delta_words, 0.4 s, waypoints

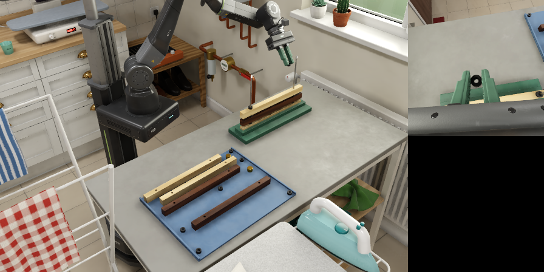R 319 840 1607, 34 74 -57, -85 -1 -52, 17. Base. Camera 1146, -2 60 80, 100 4 0

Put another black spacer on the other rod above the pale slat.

R right 48 up 12 away 83 ccw 5 close 17 B500500500
